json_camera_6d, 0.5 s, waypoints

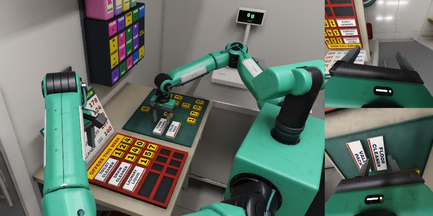R -4 61 1311, -5 83 56, -94 -23 26, 53. L -235 127 723, -5 83 56, -52 45 -72, 110. Camera 1730, 5 -83 -56
{"right": {"position": [-0.004, 0.061, 1.311], "rotation": [-0.340, 0.512, -0.789, -0.939, -0.230, 0.256], "gripper": 0.053}, "left": {"position": [-0.235, 0.127, 0.723], "rotation": [0.852, 0.325, -0.411, -0.521, 0.454, -0.723], "gripper": 0.110}}

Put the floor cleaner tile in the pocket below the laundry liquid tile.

{"right": {"position": [-0.004, 0.082, 1.324], "rotation": [-0.348, 0.510, -0.786, -0.936, -0.234, 0.263], "gripper": 0.053}, "left": {"position": [-0.235, 0.127, 0.723], "rotation": [0.852, 0.325, -0.411, -0.521, 0.454, -0.722], "gripper": 0.110}}
